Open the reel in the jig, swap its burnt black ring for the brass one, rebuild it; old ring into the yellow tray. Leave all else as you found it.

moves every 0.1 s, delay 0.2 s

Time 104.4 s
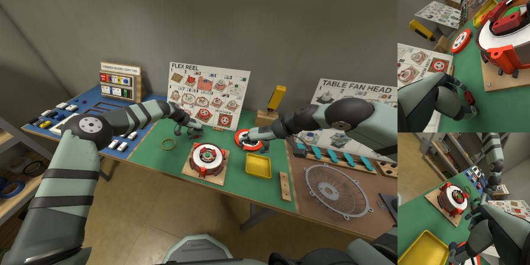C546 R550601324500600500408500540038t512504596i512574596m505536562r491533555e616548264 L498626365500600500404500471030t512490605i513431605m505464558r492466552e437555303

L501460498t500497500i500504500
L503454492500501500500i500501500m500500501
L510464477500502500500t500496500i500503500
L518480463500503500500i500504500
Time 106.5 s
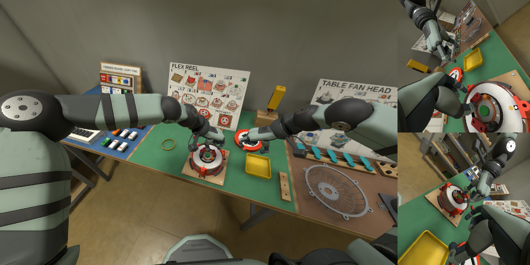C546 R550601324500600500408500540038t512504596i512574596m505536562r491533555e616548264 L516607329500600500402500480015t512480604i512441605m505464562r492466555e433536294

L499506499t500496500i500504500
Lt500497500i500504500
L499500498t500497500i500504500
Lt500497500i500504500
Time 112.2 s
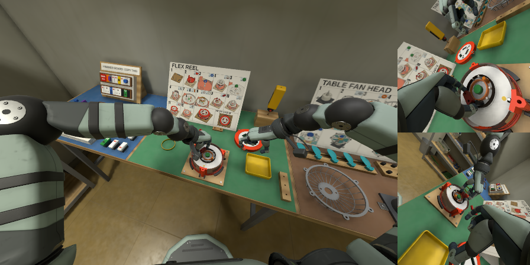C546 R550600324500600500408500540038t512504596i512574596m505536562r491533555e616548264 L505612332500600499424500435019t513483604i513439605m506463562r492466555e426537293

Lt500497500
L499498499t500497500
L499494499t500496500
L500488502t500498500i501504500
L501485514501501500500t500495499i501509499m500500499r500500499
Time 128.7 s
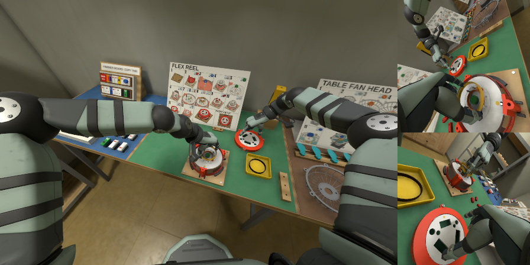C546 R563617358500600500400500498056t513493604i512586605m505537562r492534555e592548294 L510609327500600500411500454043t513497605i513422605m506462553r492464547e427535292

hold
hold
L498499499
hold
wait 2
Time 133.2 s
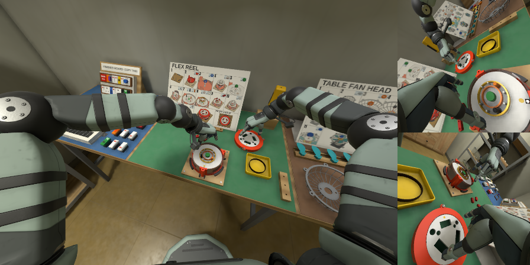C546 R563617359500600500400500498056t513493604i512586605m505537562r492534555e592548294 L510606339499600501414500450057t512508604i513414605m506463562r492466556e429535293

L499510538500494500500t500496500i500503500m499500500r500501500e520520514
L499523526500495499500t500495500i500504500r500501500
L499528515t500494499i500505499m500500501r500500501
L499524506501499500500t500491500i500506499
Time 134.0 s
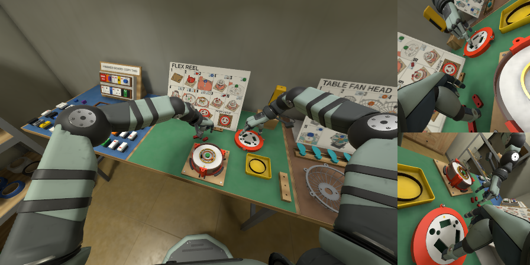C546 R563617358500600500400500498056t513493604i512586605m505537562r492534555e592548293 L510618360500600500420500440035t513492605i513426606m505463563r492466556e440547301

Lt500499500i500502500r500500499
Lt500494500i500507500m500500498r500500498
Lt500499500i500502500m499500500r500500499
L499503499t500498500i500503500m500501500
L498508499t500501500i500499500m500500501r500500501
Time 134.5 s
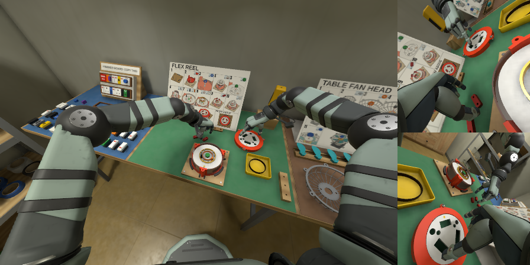C546 R563617358500600500400500498056t513493604i512586605m505537562r492534555e592548294 L510619360500600500420500440030t512490605i513432606m505463562r492466555e440548301

L498512500
L498513500
L498511499t500497500i500504500
L499509499t500495500i500505500
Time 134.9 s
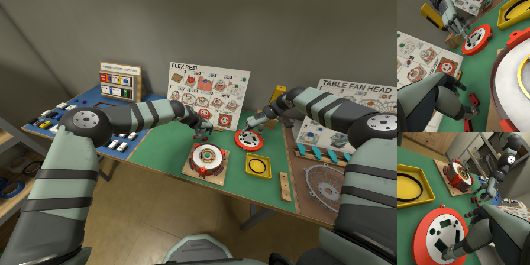C546 R563617358500600500400500498056t513493604i512586605m505537562r492534555e592548294 L510622360500600500420500440028t513489605i513433606m505463562r492466555e440550301

L499505499t500495500i500505500
L499502499t500495500i500506500
Lt500495500i500506500
Lt500495500i500506500
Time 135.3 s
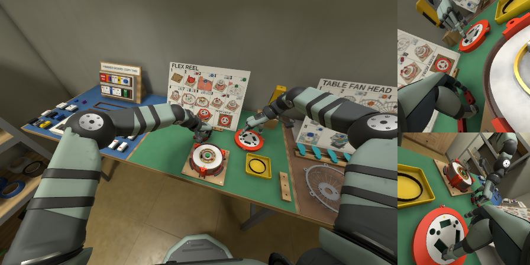C546 R563617358500600500400500498056t513493604i512586605m505537562r492534555e592548294 L510626360500600500420500440023t513486605i513437606m505463563r492466556e440552302

Lt500495500i500507500
Lt500494500i500507500
R499499499 L498501498499499500500t500497499i500504499
L498501498t500493498i501508497m500500499r500500499
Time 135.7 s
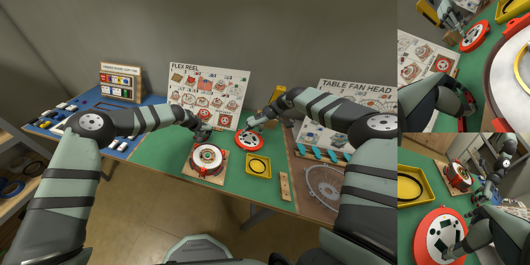C546 R563617358499600500400499498056t513493604i512586605m505537562r492534555e592548294 L510626361500600501420500440017t513482605i513441606m505463563r492466556e440552302

L498501499500500500500t501489497i502513496m500500497r500500497
L499495499t501488497i502515496
L499484498m500500497
L499470498t501487497i502513497m500500497r500500498
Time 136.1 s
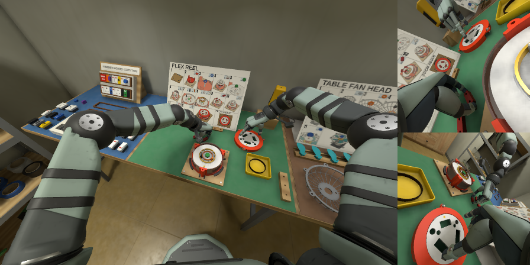C546 R563617358500600500400500498056t513493604i512586605m505537562r492534555e592548294 L510626361500600500420500440015t513481605i512443605m505463561r492466554e440552302

L499459498t501487497i502512497r500500498
L499459491500499500500
L496467478500498500500m500500497r500500498e487481489
L494480465500497500500
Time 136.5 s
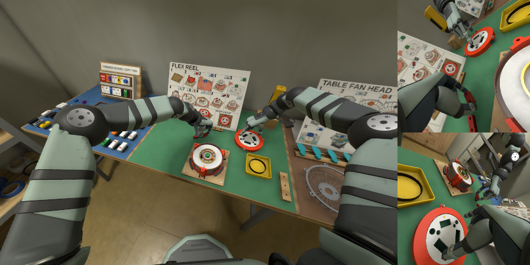C546 R563617358500600500400500498056t513493604i512586605m505537562r492534555e592548293 L510615360500600500420500440015t513481604i513443606m505463558r492466552e440545300

L492491457500496500500
L492498455499496500500m500500498r500499498
L493500455499496500500
L494503464500497500500
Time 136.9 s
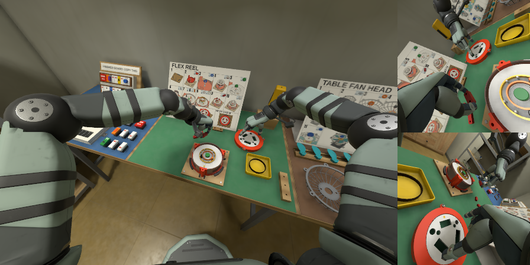C546 R563617358499600500400499498056t513493604i512586605m505537562r492534555e592548294 L507606347500600501423500436015t513481604i513443606m505463555r492466550e432537294

L497506480
L499507493m500499499r500499499
L499505498499500500500
L499502499
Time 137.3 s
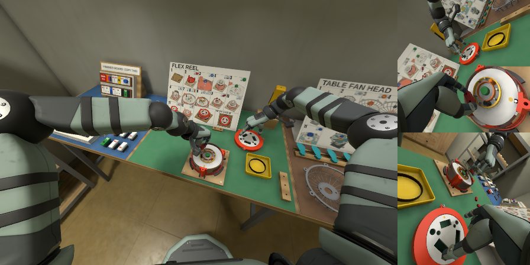C546 R563617359499600500400499498056t513493604i512586605m505537562r492534555e592548294 L505607333500600501426500433015t513481604i513443606m505463553r492465548e426534291

hold
hold
hold
hold
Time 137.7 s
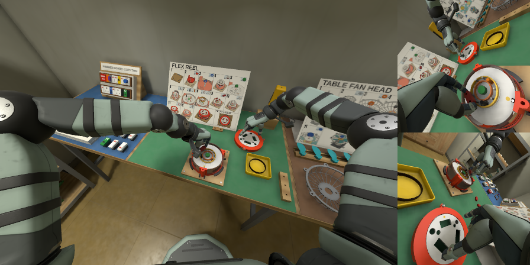C546 R563617358500600500400500498056t513493604i512586605m505537562r492534555e592548294 L505609333500600500426500433015t513481604i513443606m505462553r492464547e426534291

L500503499
L501506499501500499500
L500507499
L499507499
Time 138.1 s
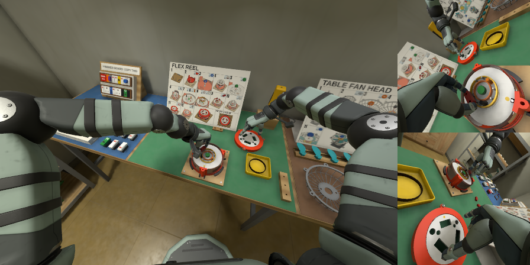C546 R563617358500600500400500498056t513493604i512586605m505537562r492534555e592548294 L505610333500600500426500433015t513481604i513443606m505462553r492464547e426534291

L499504499
hold
hold
hold
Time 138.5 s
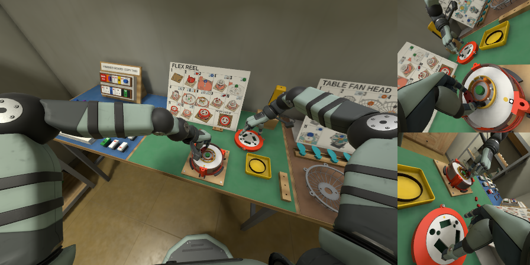C546 R563617359500600500400500498056t513493604i512586605m505537562r492534555e592548294 L506611333501600501426501433015t513481604i513443606m505462553r492464547e426536292

L499499499
L499497499e499502501
L499498500500501500500e498504502
L499500501499502499500
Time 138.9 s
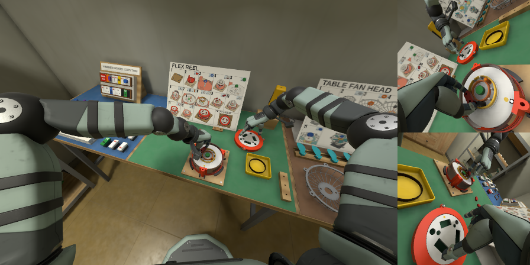C546 R563617359500600500400500498056t513493604i512586605m505537562r492534555e592548294 L506611333500600500426501433015t513481604i513443606m505462553r492464547e427535292

L499503500
L499505499500501500500
L499503499
hold
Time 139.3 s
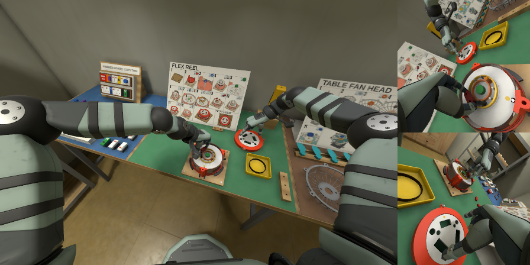C546 R563617358500600500400500498056t513493604i512586605m505537562r492534555e592548294 L505612333501600499424501434015t513481604i513443606m505462553r492464547e426537293

hold
Lt500494499i501506499
Lt501500500i500501500
Lt500501500i500499500
L499502498
Lt500501500i500499500
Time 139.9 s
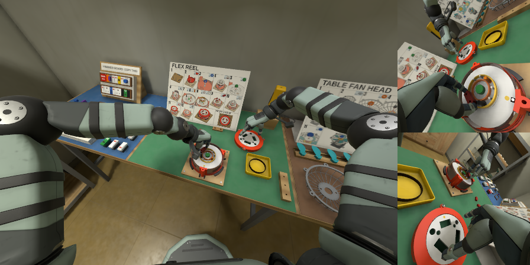C546 R563617359500600500400500498056t513493604i512586605m505537562r492534555e592548294 L506612334501600500424501435017t513482604i513443606m505462553r492464547e426537293

Lt500501500i500498500
Lt500505500i500494500
Lt500507500i500491500m500501504r500501504
Lt500507500i500491499m500500505
Lt500502500m500500505r500501505
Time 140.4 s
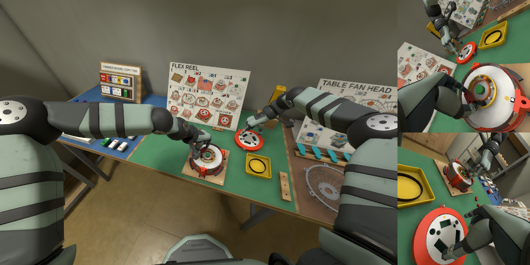C546 R563617359500600500400500498056t513493604i512586605m505537562r492534555e592548294 L506612334501600500424501435019t513483604i513440606m505462553r492464547e426537293

Lt500498500i501500500m500500505r500501505
Li500502500m500501504
L499492499m500501504
L499481501r500500501
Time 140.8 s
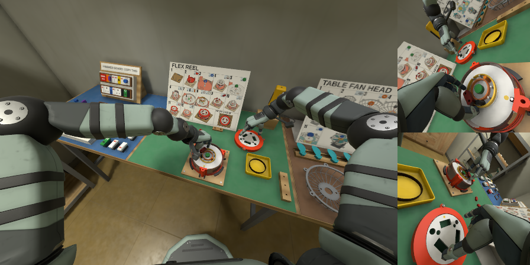C546 R563617358500600500400500498056t513493604i512586605m505537562r492534555e592548294 L505613333501600500424500435028t513488604i513432605m505463559r492466553e426538293

L499479513500502500500
L498487533500506500500
L498495548500508500500
L498499553501509500500
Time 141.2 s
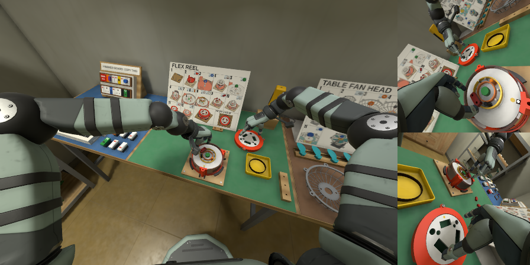C546 R563617359500600500400500498056t513493604i512586605m505537562r492534555e592548294 L505607336501600500423500436025t513486604i513434605m505464562r492466555e426535292

L498499552501509500500
L498500551501509500500
L498507544501508500500t500497500i500503500
L498521534501506500500t500498500i500502500
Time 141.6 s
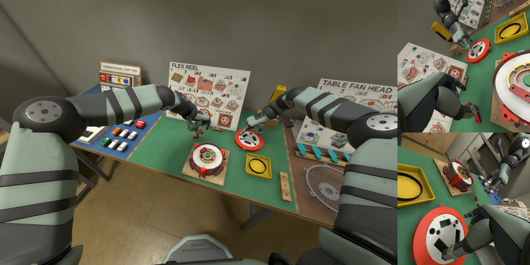C546 R563617358500600500400500498056t513493604i512586605m505537562r492534555e592548293 L505606358500600499416500446025t513486604i513434605m505464562r492466555e435541297

L497527521501503500500t500494499i500506500m500500498r500500499
L498524509501501500500t500498500i500501500m499500500r500500501
L498516501t500497500i500504500
L499509498t500498500m500500501r500500501
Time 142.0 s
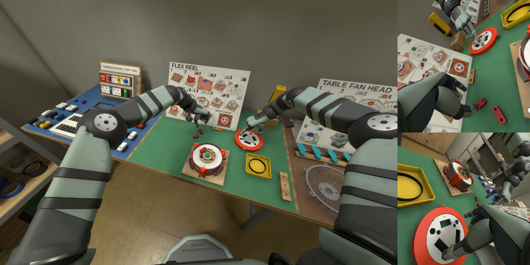C546 R563617358500600500400500498056t513493604i512586605m505537562r492534555e591548293 L505613373500600499411500455021t513484604i513437605m505464562r492466555e447552302

Lt500501500i500500501
Lt500501500i500499500
Lt500496500i500504500r500500499
Lt500500501i500502500
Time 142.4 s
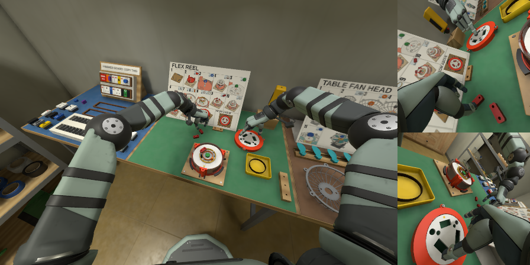C546 R563617358500600500400500498056t513493604i512586605m505537562r492534555e592548293 L505618374500600500411500455016t513481604i513440605m505464562r492466556e448555303

Lt500499500i500502500
hold
hold
L499499497
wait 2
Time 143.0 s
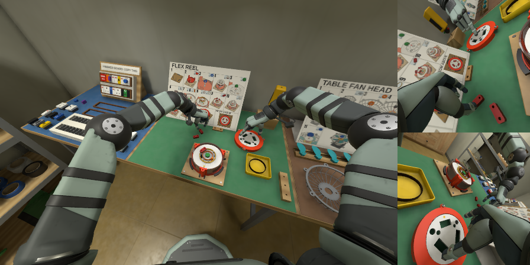C546 R563617358500600500400500498056t513493604i512586605m505537562r492534555e592548293 L505618374500600500411500455015t513480604i513441605m505464562r492466555e448555303

hold
L498505498500501500500
L498511498500502500500
L497514498500502500500
L498513497t500499500i500501500
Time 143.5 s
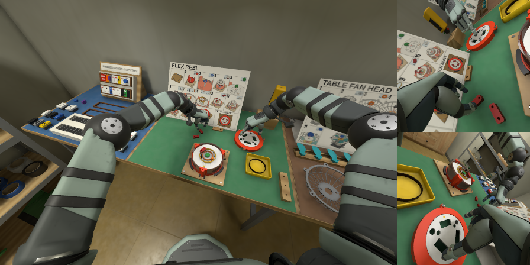C546 R563617358500600500400500498056t513493604i512586605m505537562r492534555e592548294 L505619374500600500411500455015t513480604i513441605m505464562r492466555e448555303

L499510497501501500500t500496500i500505500
L499507498
L498504499t500496500i500505500
L499501499500500500500t500496500i500505500
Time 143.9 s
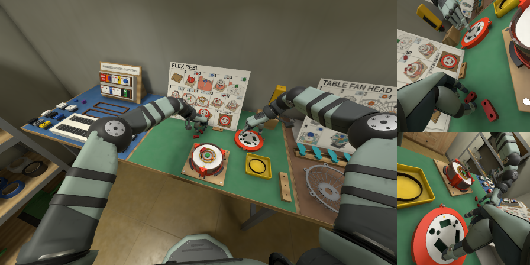C546 R563617358500600500400500498056t513493604i512586605m505537562r492534555e592548293 L505625373500600500410500457013t513479604i513443605m505464562r492466555e447558304

Li500505500
L499499498t500497500i501506500
Lt500496500i501506500
Lt500499500i501503499
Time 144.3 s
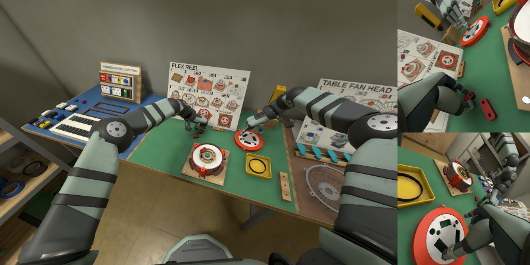C546 R563617358500600500400500498056t513493604i512586605m505537562r492534555e592548293 L505626374500600500409500457006t513475604i513448606m505464562r492466555e447559304

L499497498t500495498i501506497m500500499
L499486498t501490497i502510496m500500497r500500497
L499473498t501488496i501511496
L500460497m500500497
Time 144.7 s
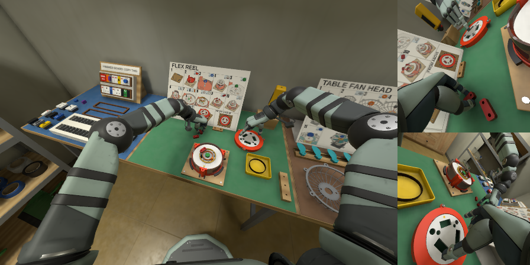C546 R563617358500600500400500498056t513493604i512586605m505537562r492534555e592548293 L505626373500600500409500457004t513474605i514451605m505464562r492466555e447559304

L501455492500501500500m500500497r500500498
L505465476500503500500r500500498e490479493
L509481460500506500500i502511496m500500497r500500498e480481492
L512492452500508500500
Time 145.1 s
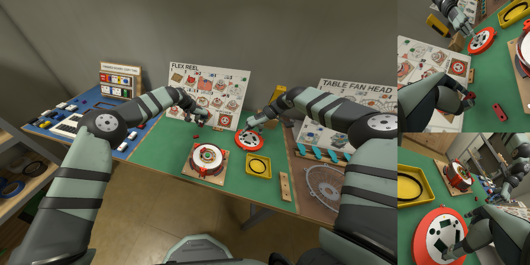C546 R563617358500600500400500498056t513493604i512586605m505537562r492534555e592548293 L505610372500600501409500458003t513473604i513451605m505463558r492466552e447550302

L513498450499507500500m500500497r500500498
L513500450499507500500
L513500450500508500500
L513499450500508500500m500499498r500499499
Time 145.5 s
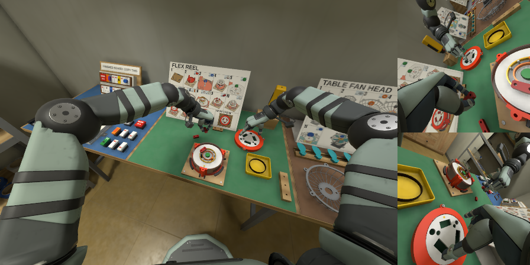C546 R563616358500600500400500498056t513493604i512586605m505537562r492534555e592548294 L510606354500600501406500467003t513473604i513451605m505463555r492466550e438541298

L512500454499507499500
L507504469499504499500
L503508484500502500500r500499499e498505503
L500507495
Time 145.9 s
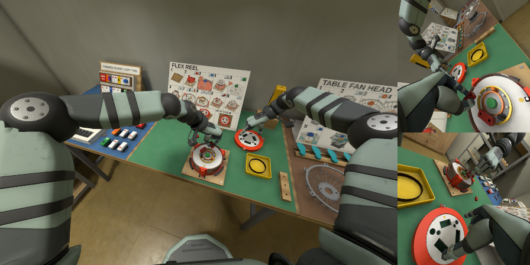C546 R563616358499600500400499498056t513493604i512586605m505537562r492534555e592548294 L515606333500600501403500477003t513473604i513451605m505462553r492465548e432537294

hold
L499500499
hold
hold
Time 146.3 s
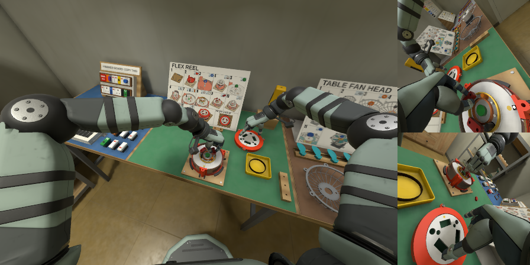C546 R563617358500600500400500498056t513493604i512586605m505537562r492534555e592548294 L516609329500600501402500479003t513473604i513451605m505462553r492464547e432538295

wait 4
L499500499
hold
hold
hold
L500502499500500499500
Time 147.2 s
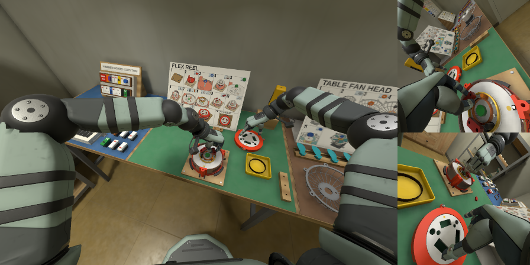C546 R563617358500600500400500498056t513493604i512586605m505537562r492534555e592548294 L516609329500600500402500479003t513473604i513451605m505462553r492464547e432538295

L501505498
L500507498
L500507498
L499505499
hold
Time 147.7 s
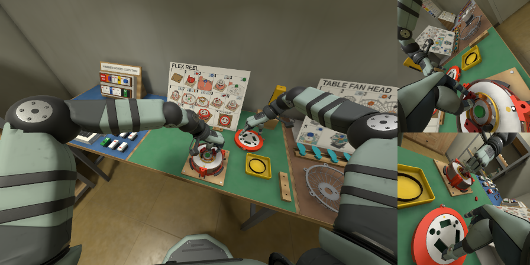C546 R563617358500600500400500498056t513493604i512586605m505537562r492534555e592548294 L517611329500600500402500479003t513473604i513451605m505462553r492464547e432539296

hold
hold
L499500499t501495499i501505499
Lt500501500i500501500
Li500499500
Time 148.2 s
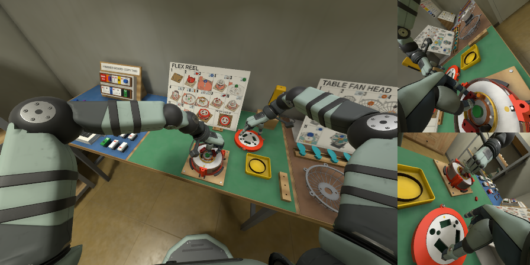C546 R563617358500600500400500498056t513493604i512586605m505537562r492534555e592548294 L517612329500600500402501479003t513473604i513451605m505462553r492464547e432540296

Lt500501500
Li500499500
Lt500501500
Lt500504500i499496500
hold
Li500498500
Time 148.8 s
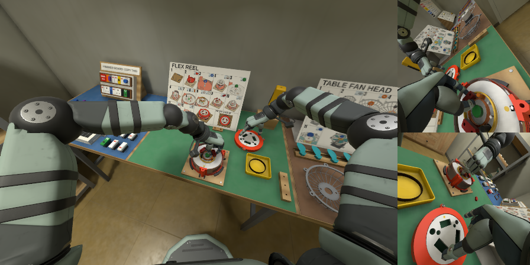C546 R563617358500600500400500498056t513493604i512586605m505537562r492534555e592548294 L517612329500600500402500479006t513475604i513449606m505462553r492464547e432540296

Lt500503500
Lt500503500
hold
L498493499
L498483501t500503501
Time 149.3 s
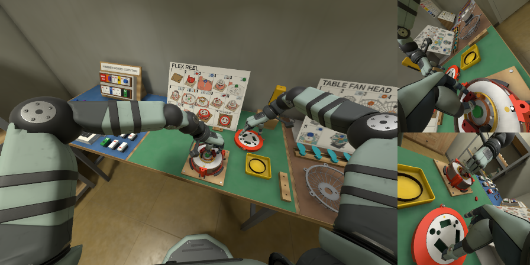C546 R563617358500600500400500498056t513493604i512586605m505537562r492534555e592548294 L517612329500600500402500479010t513477604i513446606m505462553r492464547e432540296

L492480512t500501501i500499500m500500502r500501502
L483487529500498500500t500499501i500498500m500501504r500501504
L476495541500497500500t500498500r500501505
L474499545500497500500m500501506r500501505
